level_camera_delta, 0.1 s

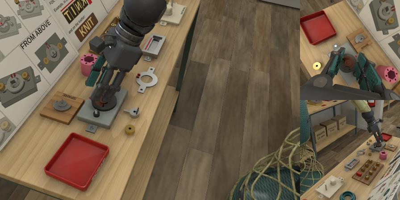R -80 492 495, -41 90 -17, -38 0 93, 40. Camera 567, 6 73 68, 100 -8 0

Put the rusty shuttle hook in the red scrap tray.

R501509500500500500482
